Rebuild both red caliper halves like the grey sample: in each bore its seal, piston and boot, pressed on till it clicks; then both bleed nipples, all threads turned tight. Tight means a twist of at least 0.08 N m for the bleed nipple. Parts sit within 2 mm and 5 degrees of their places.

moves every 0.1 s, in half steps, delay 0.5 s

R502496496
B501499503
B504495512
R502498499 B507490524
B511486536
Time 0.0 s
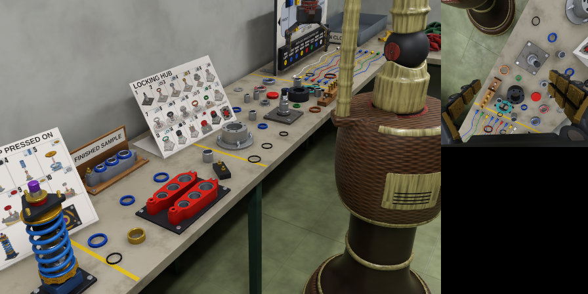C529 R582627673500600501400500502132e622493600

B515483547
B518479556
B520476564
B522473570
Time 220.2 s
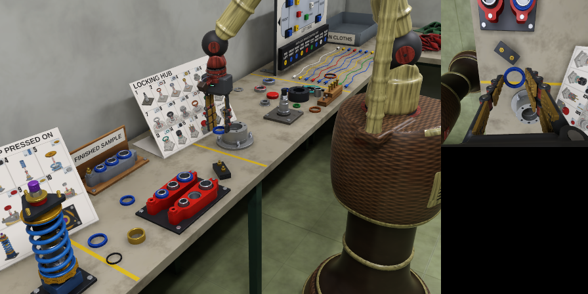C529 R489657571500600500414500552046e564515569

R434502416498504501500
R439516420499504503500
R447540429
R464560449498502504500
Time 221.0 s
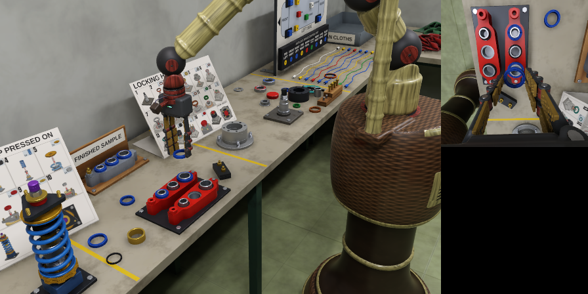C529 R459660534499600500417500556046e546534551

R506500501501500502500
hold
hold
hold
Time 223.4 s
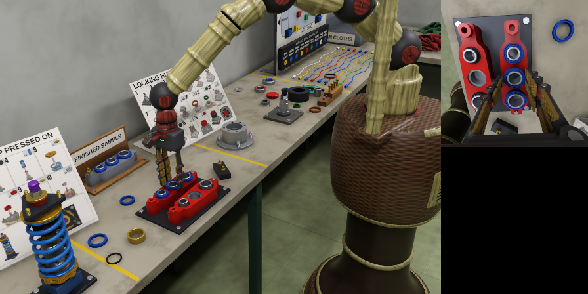C529 R455681529498600499418499558046e539547548

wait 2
R503490501
R502482499
R502480499501500497500
R502486499
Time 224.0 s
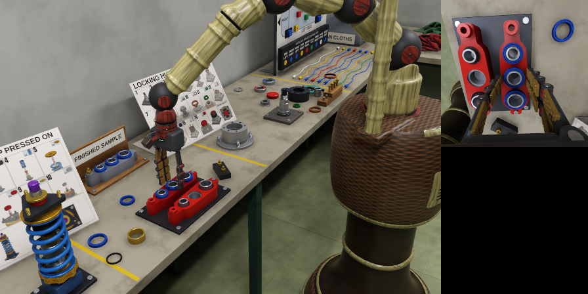C529 R455681529498600499418499558056e539547548

R503494501500500500500
hold
hold
hold
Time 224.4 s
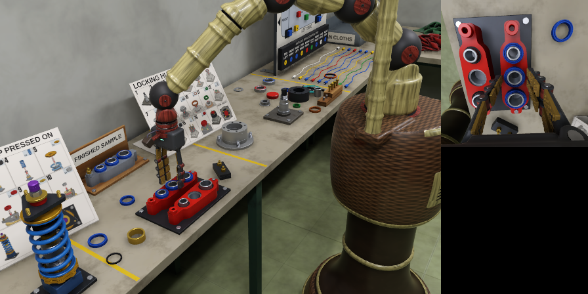C529 R455679529498600499418499558053e539546548

R503496498500500500483
hold
R503496501
hold
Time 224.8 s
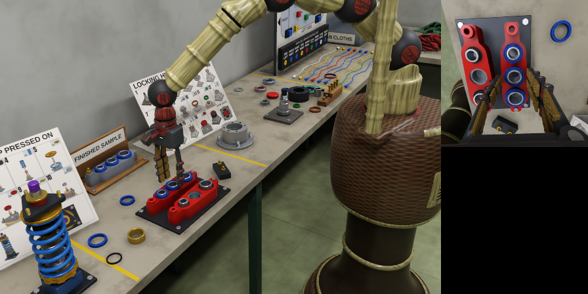C529 R455678529499600500418499558053e540546548

hold
hold
hold
hold
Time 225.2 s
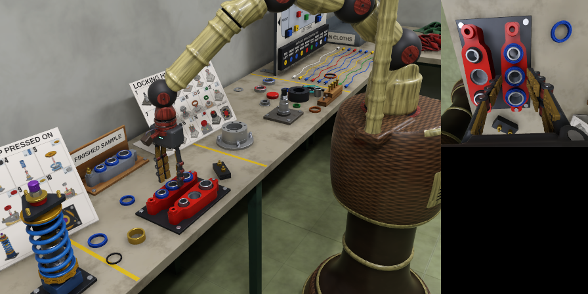C529 R455678529499600500418500558053e539546548

R502498499
R503502501
R504508500
R504510500
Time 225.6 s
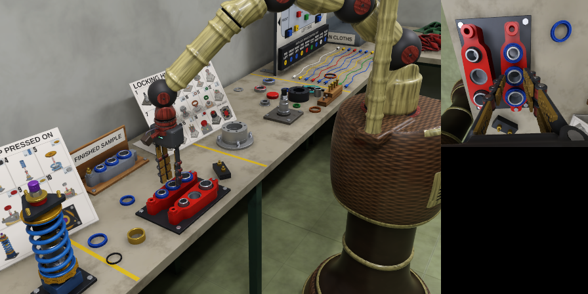C529 R455678529499600500418500558036e540546548

R504512500
R504518500
R504524500
R504530500
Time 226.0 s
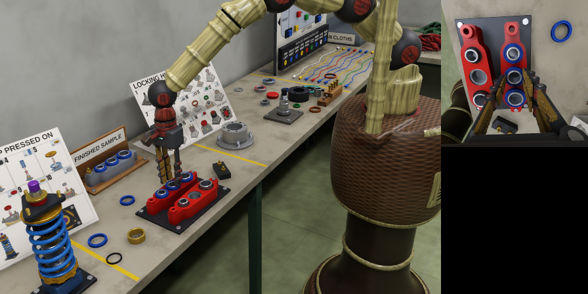C529 R455679529499600500418500558036e539547548

R503532501
hold
R504520500500500500504
R504500500
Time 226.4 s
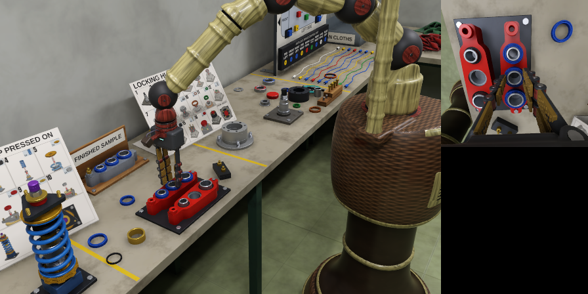C529 R455680529499600500418499558036e539548547

R504478500501500502517
R504458500
R507452500
R508470502
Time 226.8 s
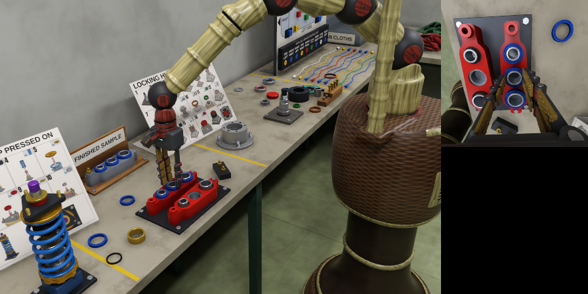C529 R455680529500600499418500558037e538549547

hold
R502498499
hold
hold
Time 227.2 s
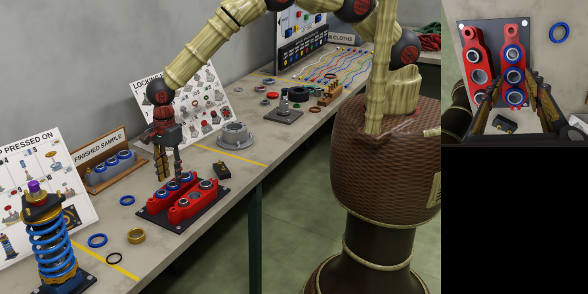C529 R455674529499600500418499558054e541543548

R505466504
R508436514
R517422539
R531432565
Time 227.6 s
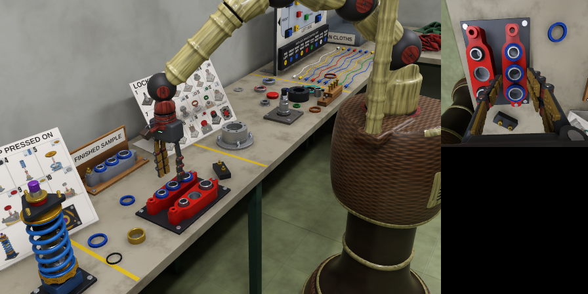C529 R455673529499600500418499558054e541543548

R539456586
R544480598
R545496599
R545496599
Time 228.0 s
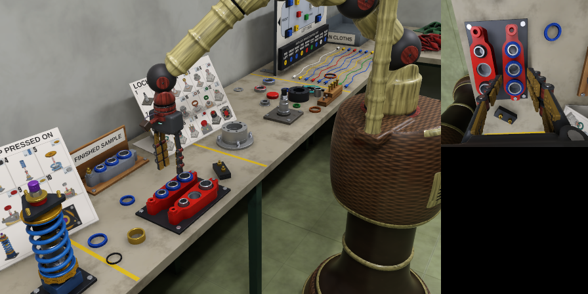C529 R457663533499600500418499558054e545535551

R548498600
R546494601
R546496601
R545496599
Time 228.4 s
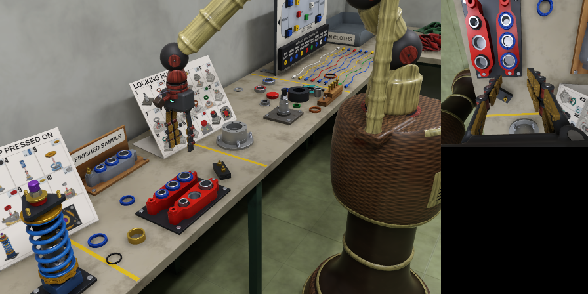C529 R465658553498600499418499558054e552526561

R545496599
R545496599
R546498601
R545496599
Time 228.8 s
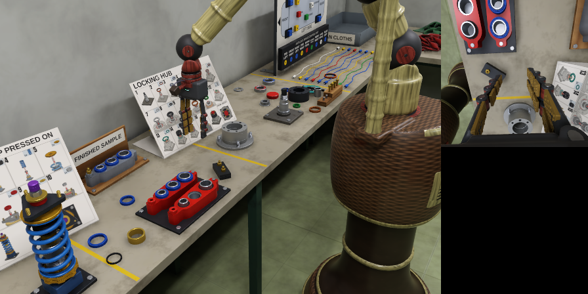C529 R475658575499600499418499558054e557521572

R548496600
R546496601
R545496599
R547498598
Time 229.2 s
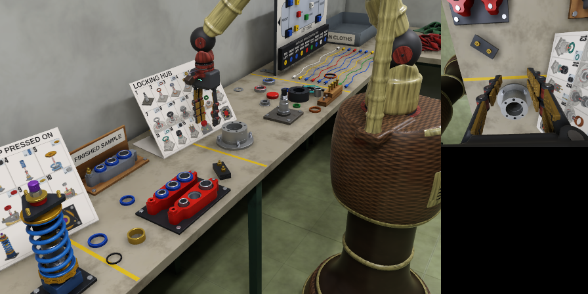C529 R484658597499600499418499558054e563518583

R547496598
R549496599
R549496599
R551498598500500500500
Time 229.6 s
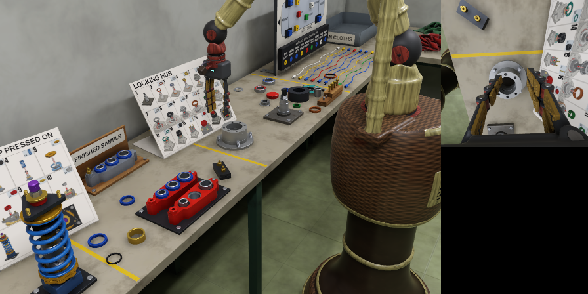C529 R494658619499600499418499558054e568517593

R554496596
R556496595
R557496592
R557498592
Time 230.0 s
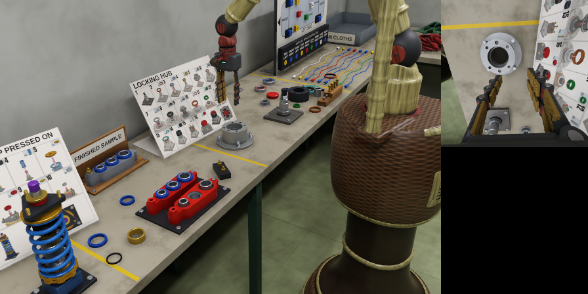C529 R504658641499600499418499558054e573517603

R558496594
R559496593
R559496593
R559496593
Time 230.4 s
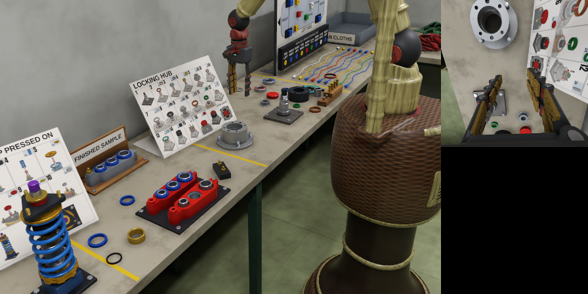C529 R516658662499600499418500558054e578518614

R559496593
R561498592
R561498592
R559498593
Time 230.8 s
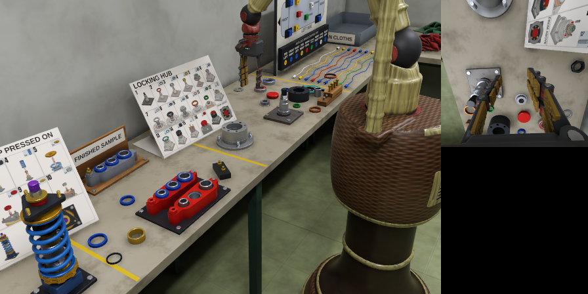C529 R529658683499600499418500558054e584520624

R558496591
R558496591
R558496591
R559496593
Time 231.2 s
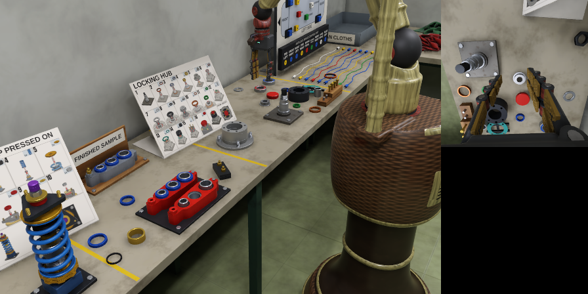C529 R542658703499600499418500558054e590524635

R558498591
R558502591
R555516586
R550536577
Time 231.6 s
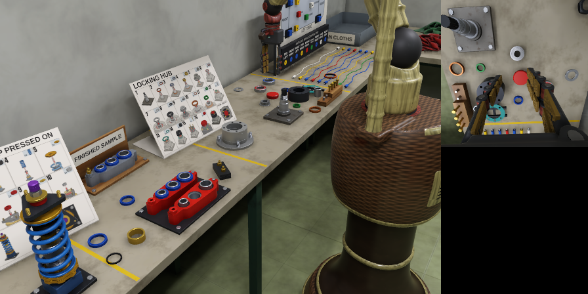C529 R554658724499600499418500558054e595531645

R535566553
R520590528
R505588509
R499570498503500501500
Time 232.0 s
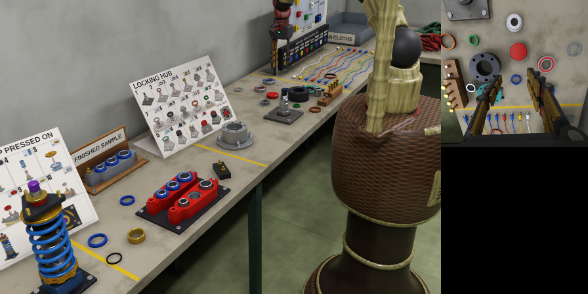C529 R567659744499600499418500558054e601541657

R499542494
R500520493
R500504496
R500500496
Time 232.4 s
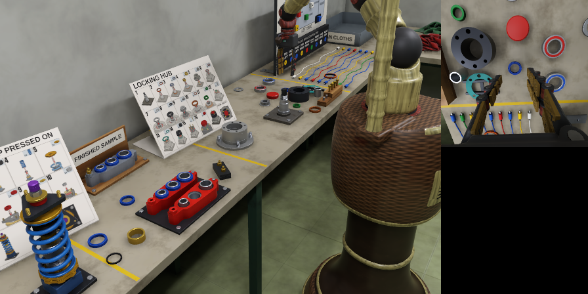C529 R573677753499600498419500558054e602556665

hold
hold
hold
hold
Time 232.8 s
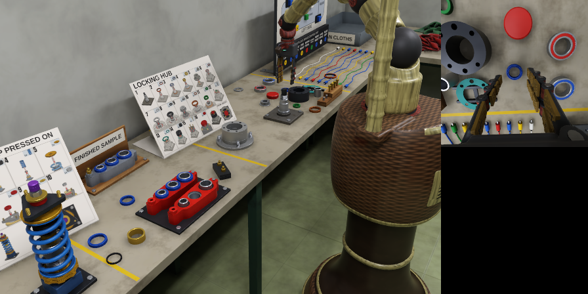C529 R573683752499600499419499558054e602560666

R498496497
R496496493
hold
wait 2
R501522497
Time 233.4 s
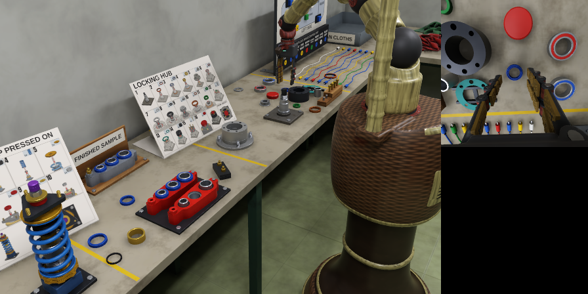C529 R572684752499600499419499558054e602560666

R501548497
R502546496
R500518500
hold
